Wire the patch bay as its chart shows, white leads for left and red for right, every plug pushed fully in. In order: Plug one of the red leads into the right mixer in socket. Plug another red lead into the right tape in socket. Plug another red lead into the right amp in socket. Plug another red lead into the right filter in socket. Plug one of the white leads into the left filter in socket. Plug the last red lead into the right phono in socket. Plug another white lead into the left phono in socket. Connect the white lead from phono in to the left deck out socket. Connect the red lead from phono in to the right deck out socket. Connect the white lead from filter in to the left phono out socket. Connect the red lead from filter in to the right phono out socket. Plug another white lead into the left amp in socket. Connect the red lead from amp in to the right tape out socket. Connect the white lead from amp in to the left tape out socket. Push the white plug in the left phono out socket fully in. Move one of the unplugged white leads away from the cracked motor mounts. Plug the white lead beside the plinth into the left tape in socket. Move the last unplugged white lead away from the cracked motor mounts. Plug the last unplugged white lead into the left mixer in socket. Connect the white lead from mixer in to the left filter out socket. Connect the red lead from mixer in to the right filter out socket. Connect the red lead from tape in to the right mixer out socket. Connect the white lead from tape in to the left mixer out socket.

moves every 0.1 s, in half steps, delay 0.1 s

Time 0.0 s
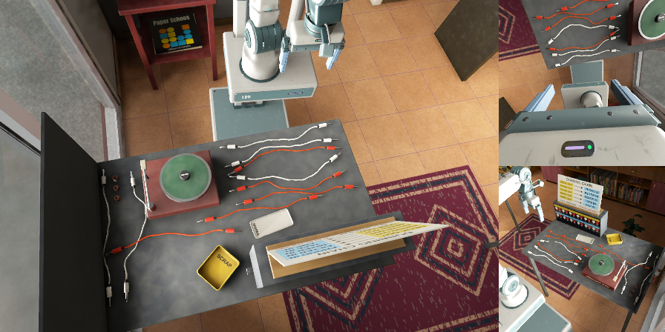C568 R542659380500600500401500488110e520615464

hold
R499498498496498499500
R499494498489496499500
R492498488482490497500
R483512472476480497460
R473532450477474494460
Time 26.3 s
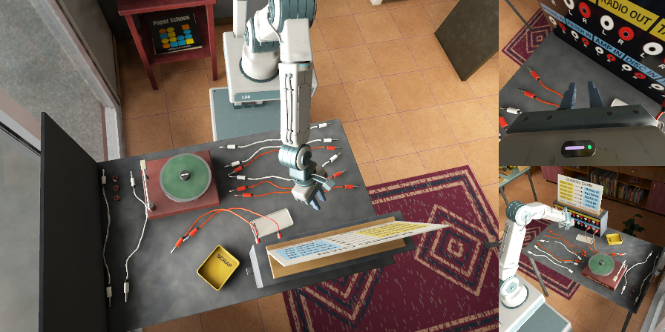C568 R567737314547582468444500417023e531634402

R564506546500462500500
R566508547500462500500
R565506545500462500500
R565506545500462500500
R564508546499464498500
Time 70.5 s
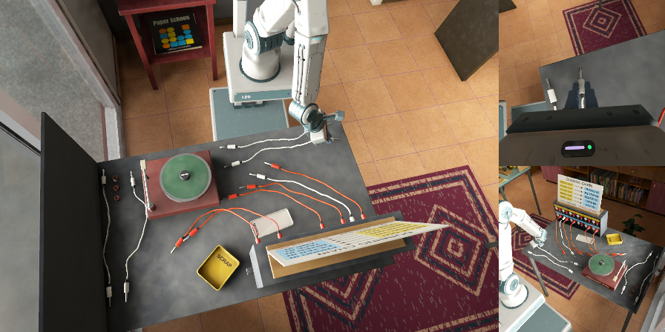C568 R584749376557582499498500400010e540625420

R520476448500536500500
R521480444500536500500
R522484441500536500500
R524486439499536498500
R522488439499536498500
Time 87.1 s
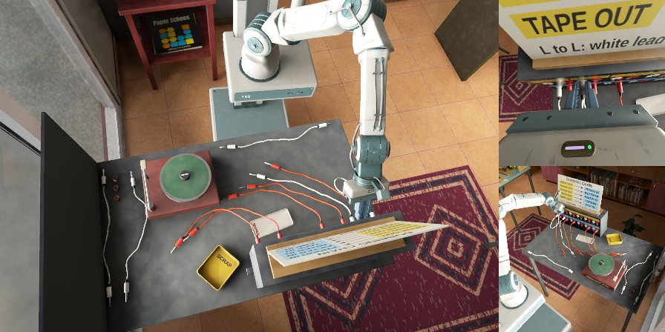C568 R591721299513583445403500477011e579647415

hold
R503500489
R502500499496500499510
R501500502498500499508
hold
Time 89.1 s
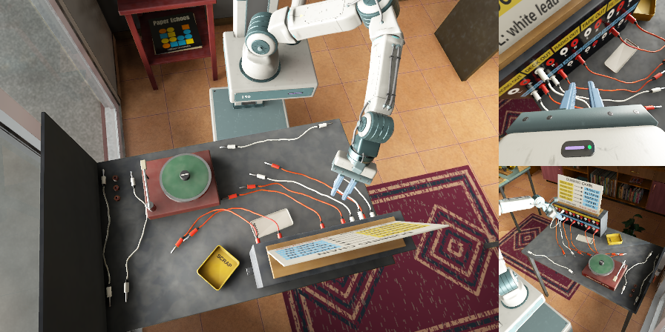C568 R574720316477582447409501542023e597657433

R462518528500538500500e530548502
R463518530502538499500
R463518530502538499500
R463518530501538502500
R463518530501540502500
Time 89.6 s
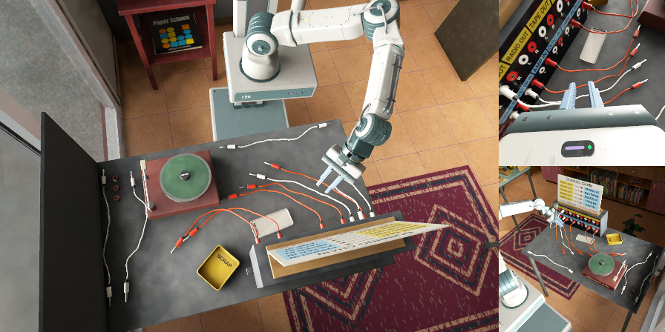C568 R564725323460582460430500571023e605668433

R463520532500540500500
R463518530500538500500
R463516532500538500500
R465518531502538499500
R463518532502540499500e505532480
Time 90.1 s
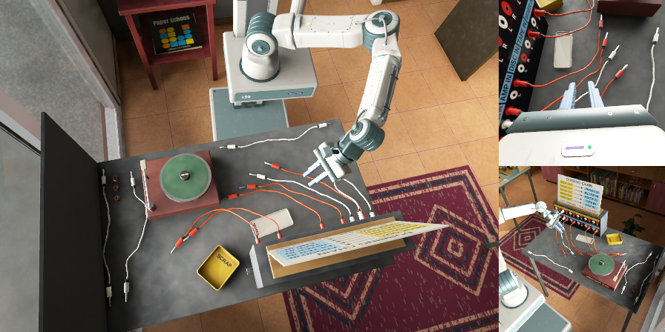C568 R555730331448582476459501591023e608677431

R463518532501540502500e504534478
R465518531501538502500e502530479
R465516531500538500500e500524479
R463516532500538500500
R465516531500538500500
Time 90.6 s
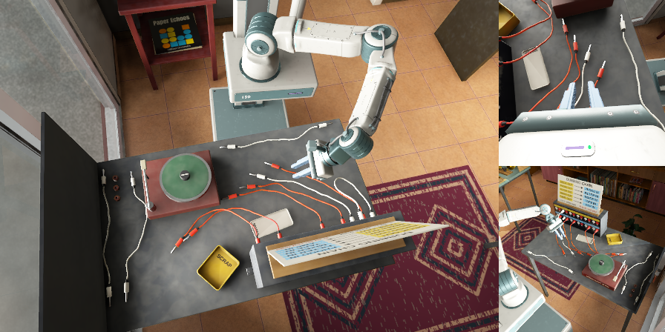C568 R545735341443582498498501600023e608686424

R465518531502538499500
R467518529502538499500
R470518525500538500500
R476520524500538500500
R482520518500530500500
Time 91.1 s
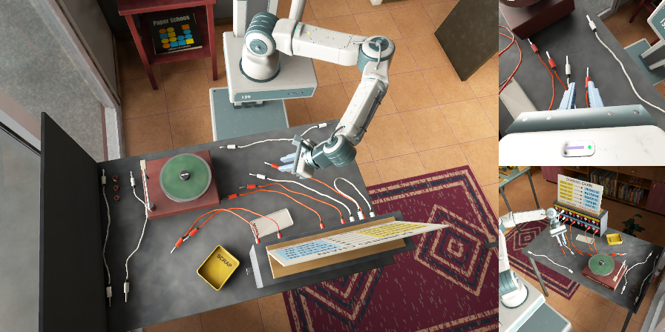C568 R537739348445582517529500596023e606689418

R490520509500520500500e494522479
R497512503500510500500
hold
R500500500
hold
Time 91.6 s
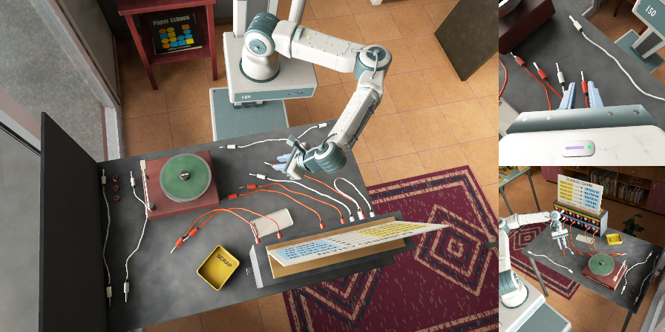C568 R534743350449582526545500589023e605693414

hold
hold
R499510504500494500500
R500522506500488500500
R502534506500484500500
R501542504500486500500
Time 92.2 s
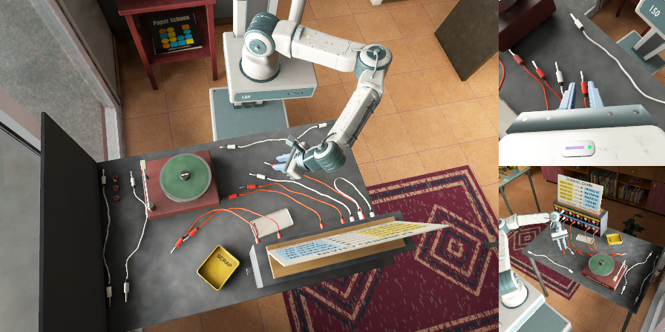C568 R534745351448582523541500591023e606693415

R499538504500492500500
R501526502
R500516500
R499508498
hold
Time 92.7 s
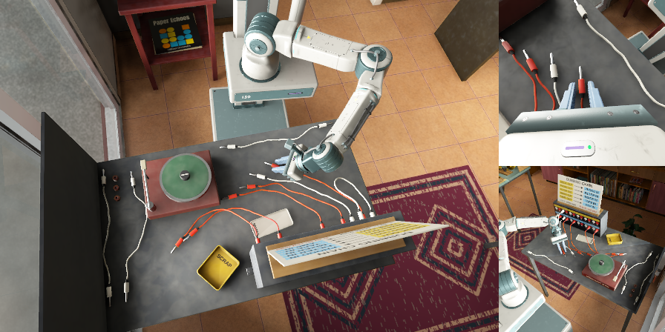C568 R534753352446582520535500594023e608696417

R499506498500500500477
hold
hold
R498506501
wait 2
R499488498499494498500
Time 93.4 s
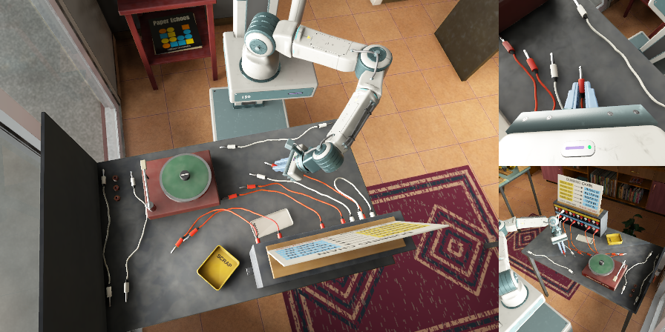C568 R535753352446582520535500594011e608696417

R501472498500486500500
R505464494500476500500e507480525
R509470489500468500500e508480529
R514476483500464500500e510478533
R516478483500462500500e507476531
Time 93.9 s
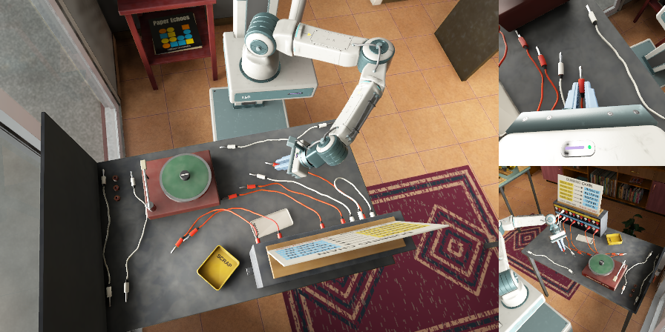C568 R536747350444582511519500598010e609692422

R518482482500462500500
R518482482500464500500
R519484480500464500500
R522484477500462500500
R522482477498462501500
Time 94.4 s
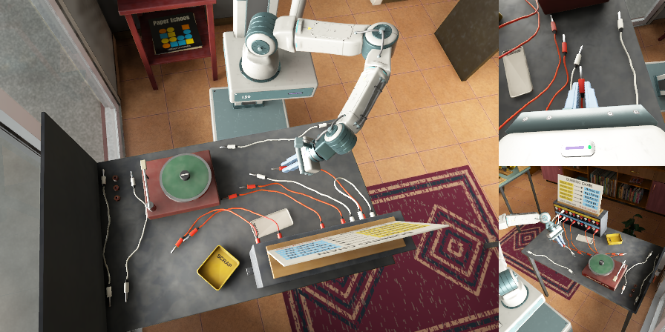C568 R540742345443582491485500599010e610685430

R524480476498464501500
R526480476500464500500e495470520
R529480473500462500500e492468517
R531478470499462498500e487462514
R531478470499464498500e484458511
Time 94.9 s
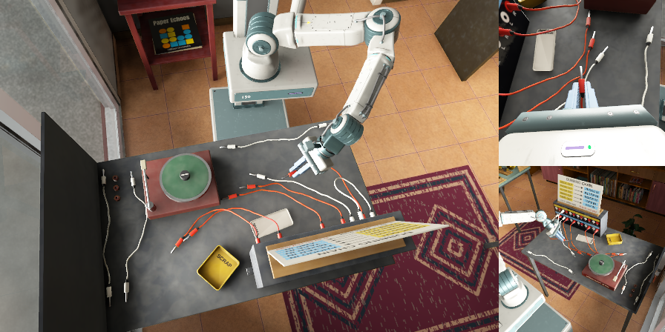C568 R547737338449582472452500588010e609676436

R533478470500464500500
R535478469500462500500
R535476469500462500500
R535476469499462498500
R535476471499464498500
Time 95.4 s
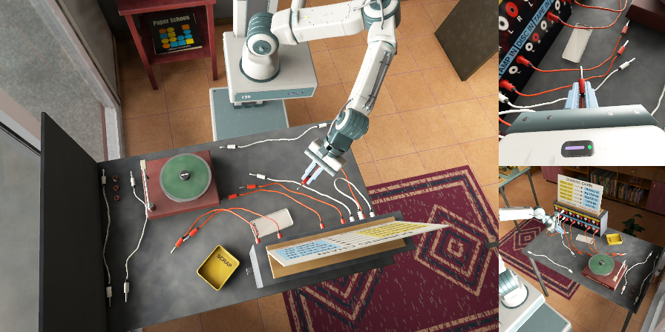C568 R556731330462582457425500566010e604664438

R535476471500464500500
R536478473498462501500
R534480473499462498500
R533482476499464498500
R535482477500464500500e459460487
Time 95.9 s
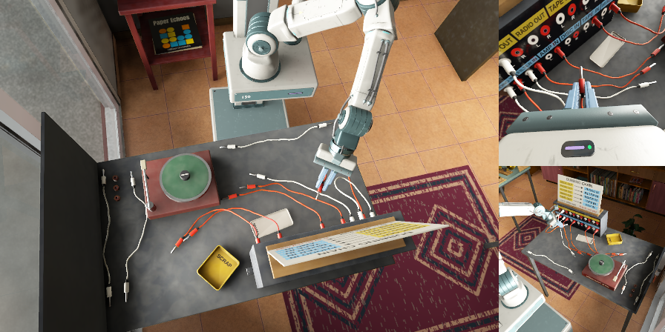C568 R565725323479582446407500537011e594651436

R536482479500462500500e456462486
R534482480500462500500e451460481
R531484478499464498500
R533488478499464498500
R530492475500464500500
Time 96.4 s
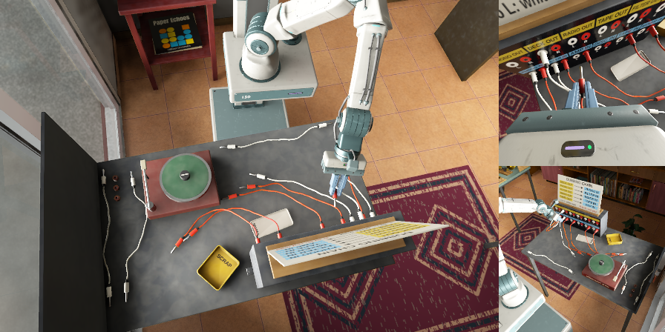C568 R574721317498582443400500504011e582640432

R527496471500466500500
R522502469499474498500
R514506469499484498500
R507506481
R502502493
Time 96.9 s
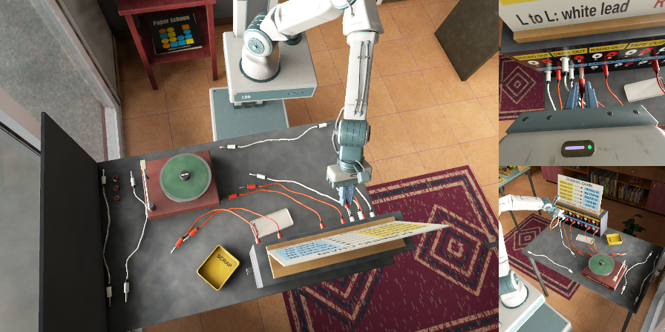C568 R580721309513582444403500478011e572637422

hold
hold
hold
R503498489
R506498479
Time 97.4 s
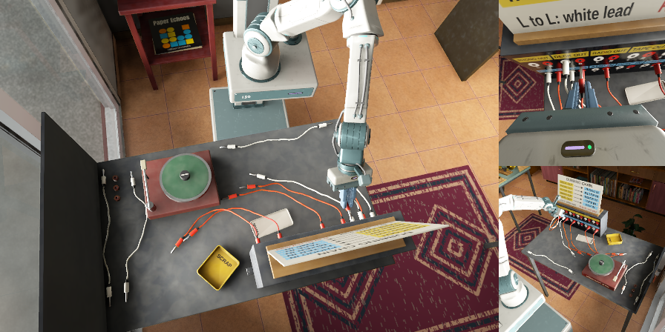C568 R581721308513582444403500477011e572638421

R507500475
R506500479
R502500487
R503500495
hold
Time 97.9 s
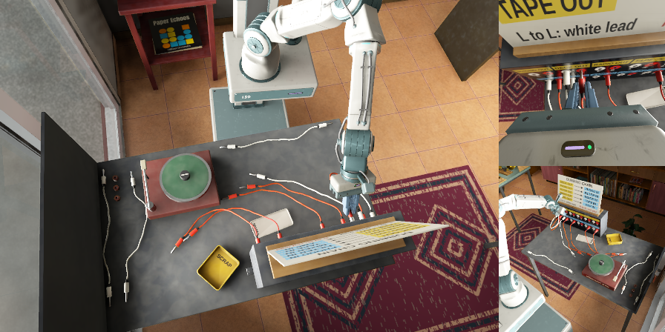C568 R582721303513582444403500477011e573641418

hold
R504500491
R505500480
R507500473
R507500473e509520481
R507500473e509520481
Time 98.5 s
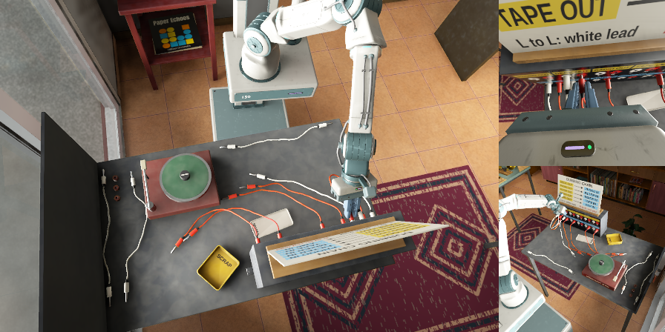C568 R583721300513582444403500477011e574643415

R509500472
R508500477
hold
hold
R503500489
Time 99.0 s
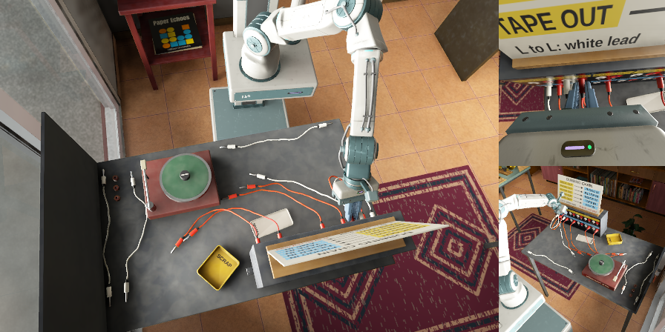C568 R583721298513583445403500477011e576645414

R502500499496500499510
R501500502498500499509
R498498507
R493482512499504498500
R488470524498510501503
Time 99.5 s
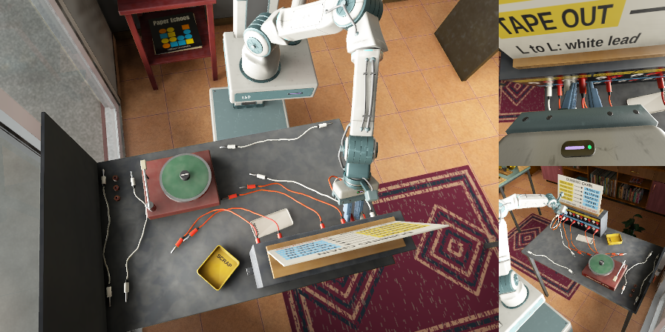C568 R583720299513582445403500477020e575643415

R480472531500520500500
R470486532500532500500
R462500528501536502500
R458508527501536502500e544522529
R455514524500538500500
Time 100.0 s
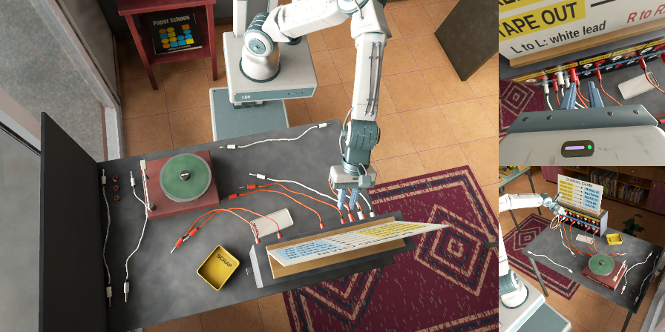C568 R577716306501582443400500498023e580642424

R455518524500538500500
R453520526501538502500
R453520526501538502500
R453520526500536500500
R453520526500536500500
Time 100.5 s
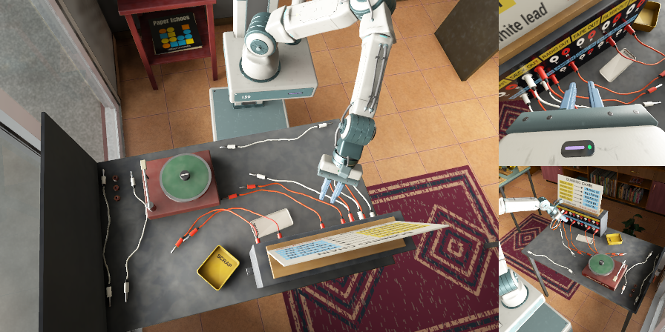C568 R565720313481582446405500532023e590650429

R453520526500538500500
R456522528501538502500
R454522528501538502500e532548497
R454520528500536500500e527546494
R456520528502536499500
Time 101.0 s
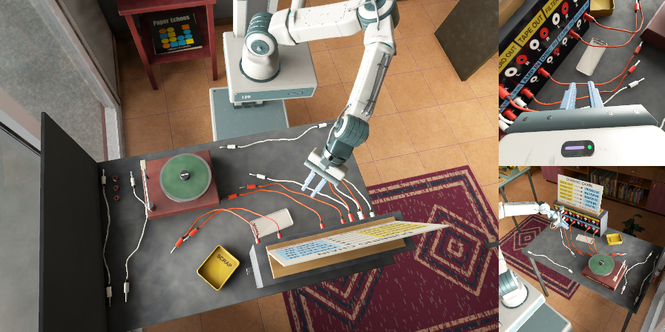C568 R553726320464582455422500562023e599661430

R455520530502538499500
R454520528500538500500
R454520528500536500500
R455520530501536502500
R455520530501538502500
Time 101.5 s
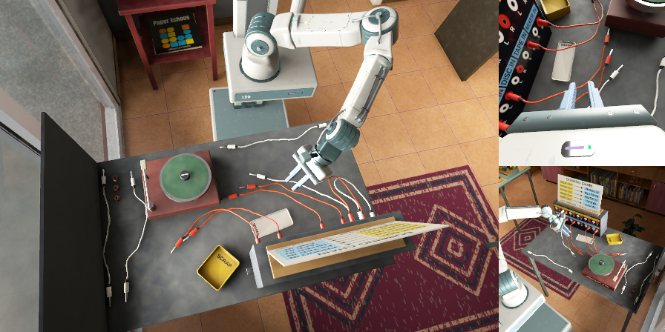C568 R541731328452582469447501585023e603671426

R455520530500538500500
R454520528500536500500e502534472
R455520530500536500500e502538470
R458520529502536499500
R460520526502536499500
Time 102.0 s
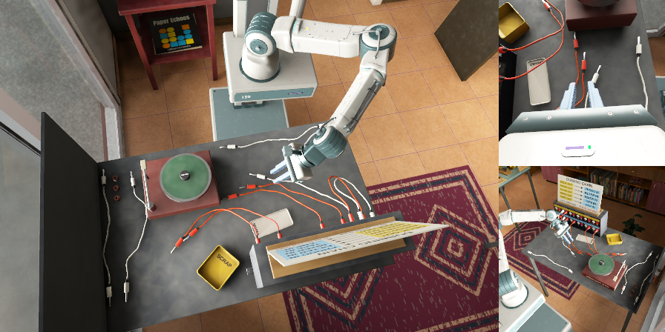C568 R529737336444582488479500598023e605680420

R465522523500534500500
R477524515500528500500
R488522510500518500500
R495514504500510500500
hold
